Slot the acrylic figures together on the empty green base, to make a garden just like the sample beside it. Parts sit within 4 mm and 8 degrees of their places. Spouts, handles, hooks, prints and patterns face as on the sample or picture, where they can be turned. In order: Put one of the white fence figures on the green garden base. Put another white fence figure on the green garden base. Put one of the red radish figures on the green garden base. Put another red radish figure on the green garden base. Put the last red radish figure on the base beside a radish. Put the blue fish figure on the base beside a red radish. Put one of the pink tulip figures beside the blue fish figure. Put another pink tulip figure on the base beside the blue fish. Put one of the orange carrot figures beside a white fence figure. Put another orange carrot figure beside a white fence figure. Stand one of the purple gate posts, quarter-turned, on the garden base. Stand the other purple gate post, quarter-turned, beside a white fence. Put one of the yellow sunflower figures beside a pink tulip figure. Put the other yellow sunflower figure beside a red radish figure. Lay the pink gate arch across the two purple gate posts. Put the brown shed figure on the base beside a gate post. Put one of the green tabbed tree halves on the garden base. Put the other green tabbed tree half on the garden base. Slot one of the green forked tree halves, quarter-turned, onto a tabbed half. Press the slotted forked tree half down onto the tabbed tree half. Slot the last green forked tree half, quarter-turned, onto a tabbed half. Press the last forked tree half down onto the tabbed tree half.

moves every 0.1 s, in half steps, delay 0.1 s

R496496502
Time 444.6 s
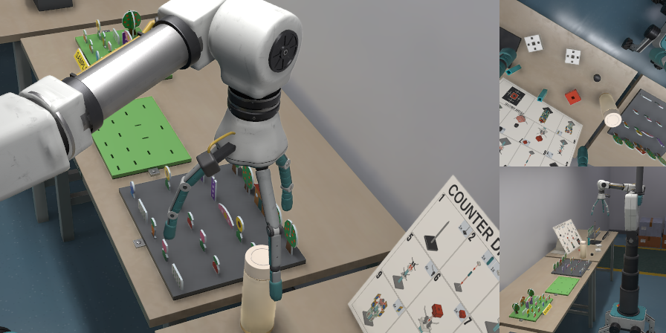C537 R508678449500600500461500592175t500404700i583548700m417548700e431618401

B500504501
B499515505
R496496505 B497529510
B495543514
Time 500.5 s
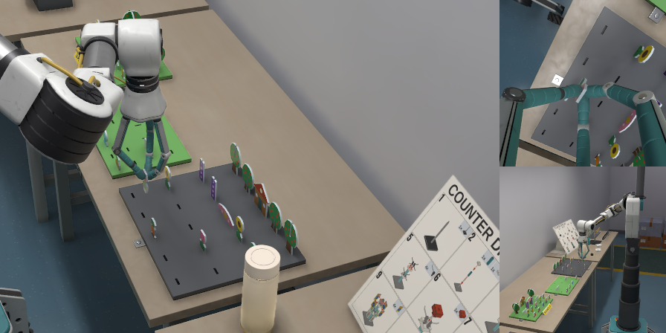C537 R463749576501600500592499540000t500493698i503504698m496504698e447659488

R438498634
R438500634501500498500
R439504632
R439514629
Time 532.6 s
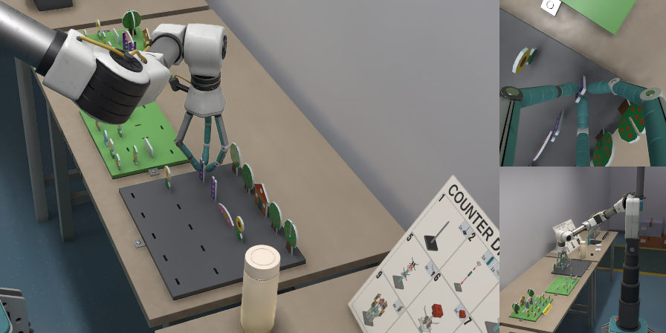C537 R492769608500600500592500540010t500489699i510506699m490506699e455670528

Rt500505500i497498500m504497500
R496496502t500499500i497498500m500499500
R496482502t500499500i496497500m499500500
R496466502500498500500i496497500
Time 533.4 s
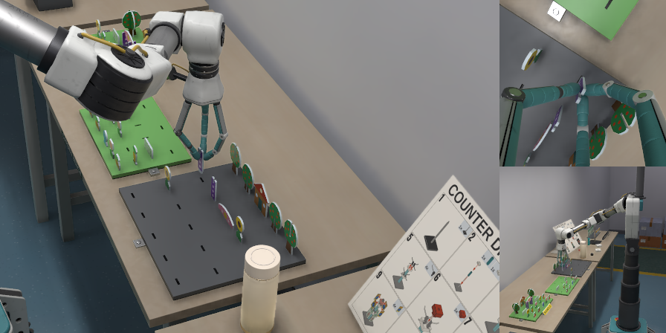C537 R490761611500600500587499549001t500492699i504504699m494504699e457667527

R458472549500456500500t500528487i469480480m531481481
R456480552500454500500i469480480m532481481
R454484553500454500500t500526488i469480481e506492536
R453488555500452500500e506492539
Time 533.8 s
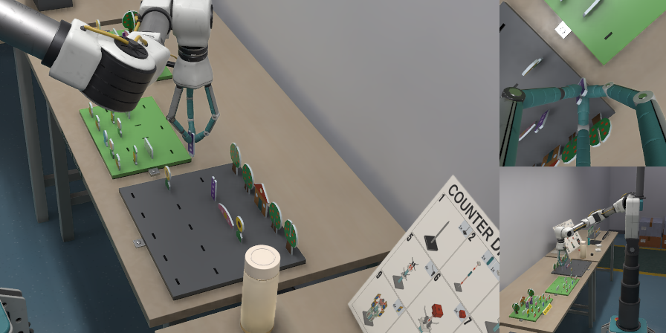C537 R484758618500600501574499567000t500493698i503504698m496504698e457667531

R453490555500452500500e503492539
R453494555500452500500
R454494553500452500500
R456496554500452500500
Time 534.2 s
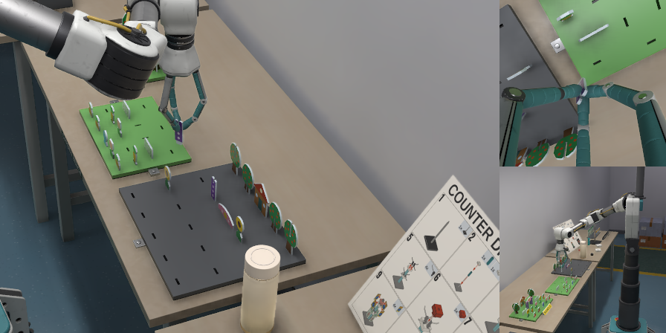C537 R476756627500600501553499585000t500493698i503504698m496504698e458666538

R454496553501454498500
R453498555501454498500
R453498555503454500500
R453500555502452501500
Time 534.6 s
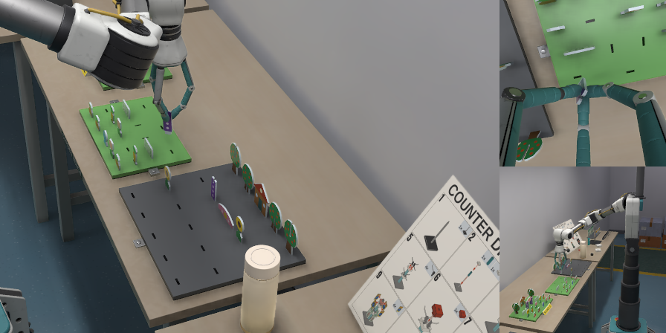C537 R469756637500600501526499597000t500493698i503504698m496504698e457666547

R454502553500452500500
R454504553500452500500
R456504554501452498500e493494552
R455506556501452498500
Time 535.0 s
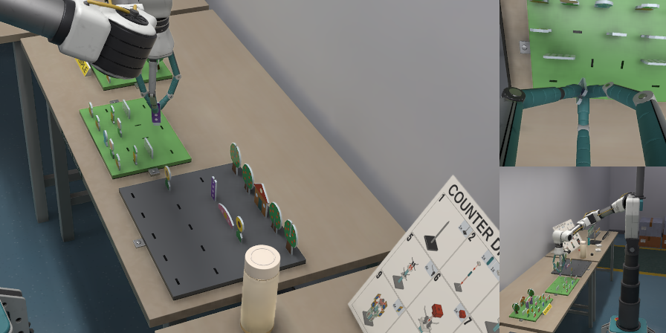C537 R462757645500600501502499600000t500493698i503504698m496504698e456666553

R454510553501454498500
R456516552500454500500
R458524549500456500500
R462530544500458500500
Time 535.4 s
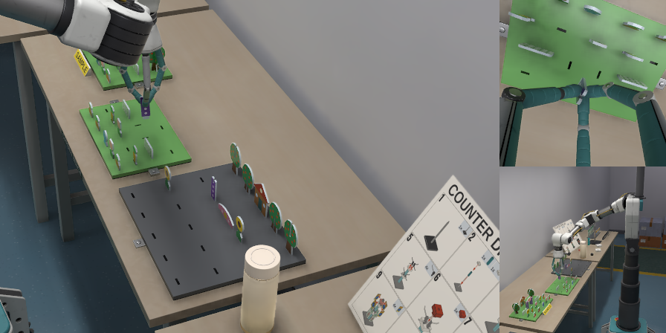C537 R455760655499600501472498596000t500493698i503504698m496504698e453666564

R471536531501470498500
R482534518
R491524508
hold
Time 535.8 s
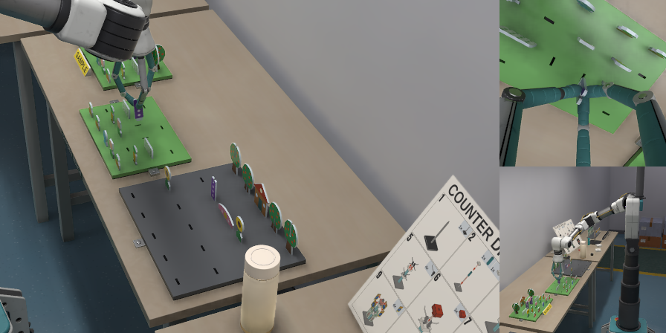C537 R451765659500600502460498592000t500493698i503504698m496504698e450667568

hold
hold
hold
R500498500499500504500
R502500501495500509500
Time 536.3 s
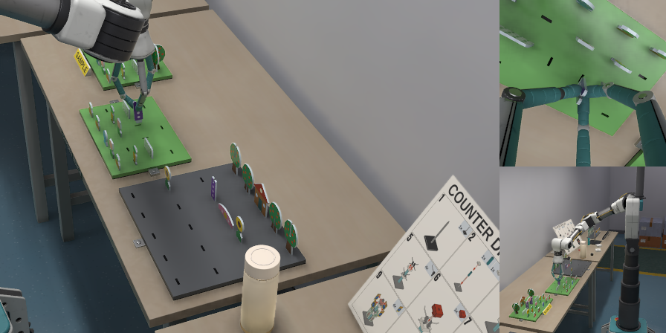C537 R451766659499600502460498592000t500493698i503504698m496504698e450668569

R502504501495500509500
R500506500496500507500
R497508500
R497510500
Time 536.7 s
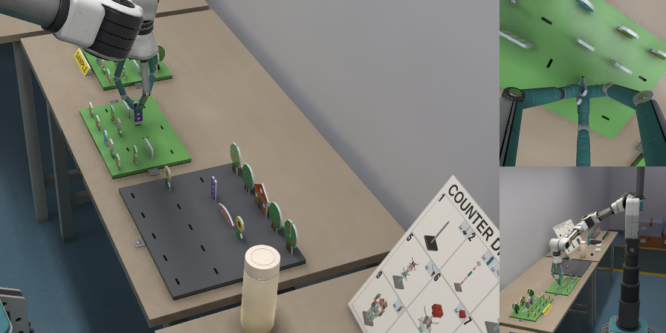C537 R451767659495600500460498592000t500493698i503504698m496504698e449668571

R497510500
R499512502
R499512502
R497514500
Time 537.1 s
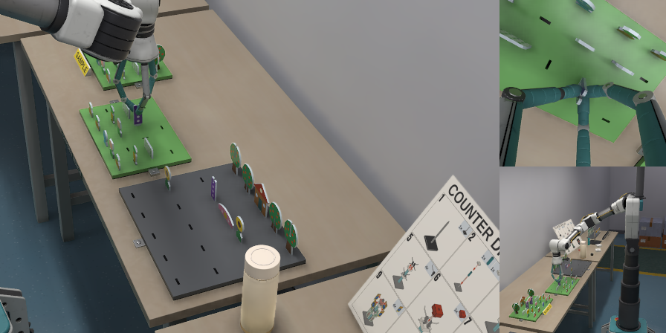C537 R451769659494600500460498592000t500493698i503504698m496504698e448669571

R497512500
hold
hold
hold
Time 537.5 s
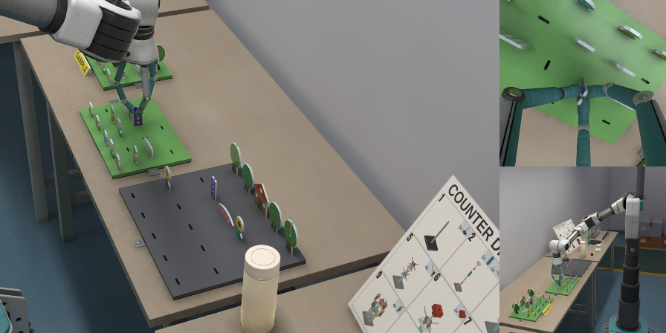C537 R451770659494600500460498591000t500493698i503504698m496504698e448670572

R497504500t500513495i484489492m516490492
R499500502t500500501i500500501m500500501
Rt500499500i501500500m499500500
R499498502t500499500i501500500m499501500
R497484500t500499499i501500499m499500499
R498464499t500498500i502501500m498501500e515480495
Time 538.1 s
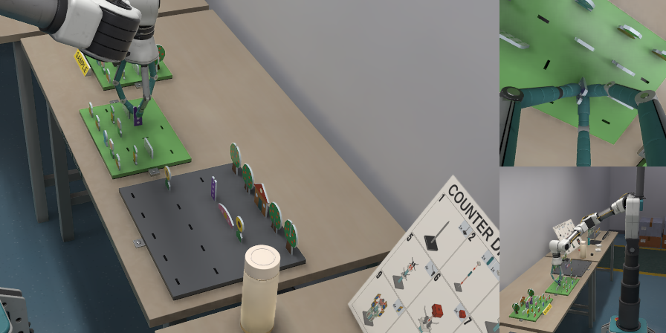C537 R451770659494600500460498591005t500490698i505505699m494505698e448670572

R504440493500506500500t500494500i508503500m495502500e526470482
R511426481498514499500t500494501m494502501e532464472
R523432464498526499500t500497501
R533448449498538499500i502500501
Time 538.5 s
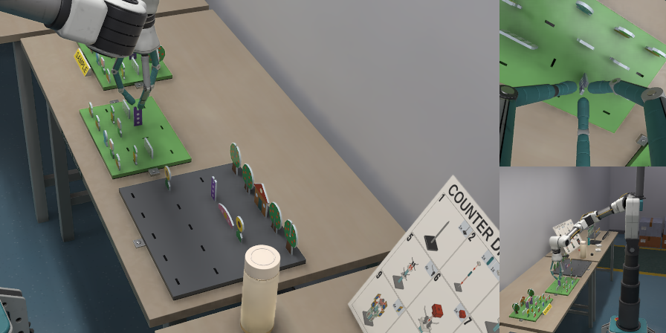C537 R452761657495600500464498593017t500484699i512508699m488507699e451666569

R542464439498544499500m499501501
R545474433498548499500
R547482430498548499500m499500500
R547486430498548499500
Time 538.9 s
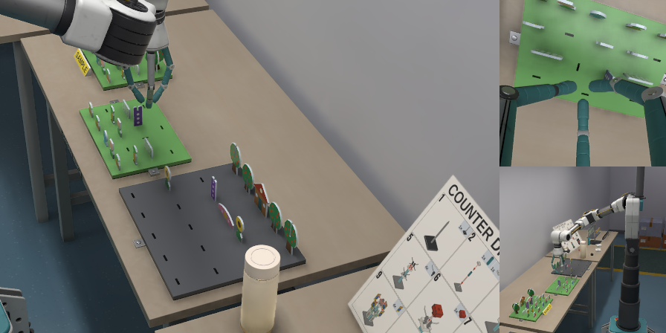C537 R460755646496600501491499600019t500485699i514508700m487508700e457663556

R549488431498548499500
R549490431498548499500e514494435
R549492431498548499500e511492435
R547494430498548499500
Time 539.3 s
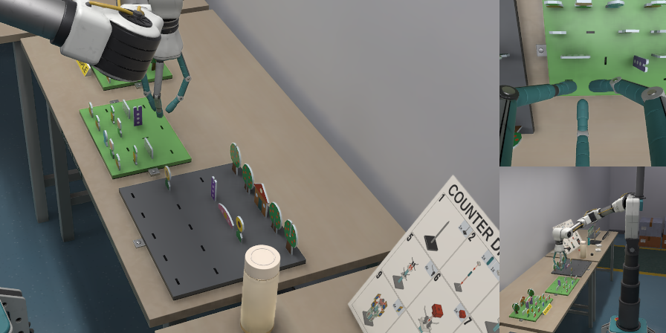C537 R469753635497600501519500598019t500485699i514508700m486508699e459663544

R547496430498548499500
R547498430498548499500
R547498430498546499500
R547498430498548499500
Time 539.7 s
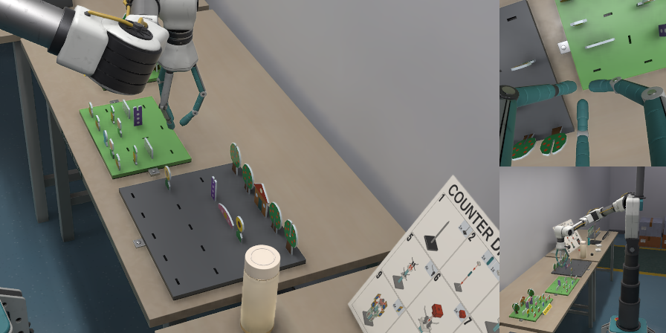C537 R477753623497600501545500590019t500485699i514508700m486508699e459663534

R547500430498548499500
R547500430498548499500
R547504430498548499500e499492449
R549504431497548497500
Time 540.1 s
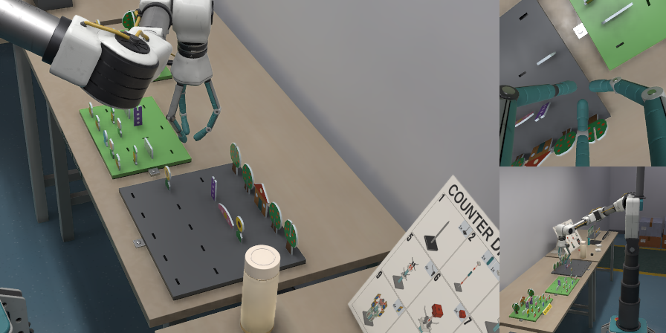C537 R485754611498600501567500574019t500485699i514508700m486508699e459662525

R549508431497548497500
R547512433498548499500
R546520434498546499500
R542530436498544499500
